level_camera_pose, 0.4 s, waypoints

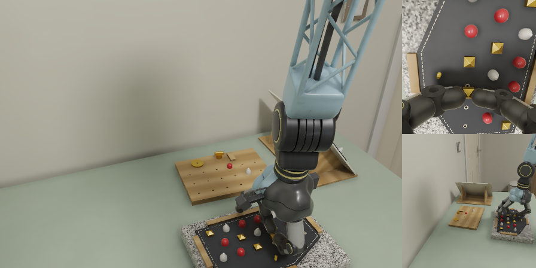R 148 580 563, -4 99 12, -37 -13 92, 6, tips 0 -16 158, 30 96 176, 0 13 160, -30 95 176. Camera 640, 0 52 86, 100 0 0
R537645391496599512463487592006t500500500i500500500m500500500r500500500

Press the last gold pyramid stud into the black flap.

R537650391496599513464487592000t500510494m500484491
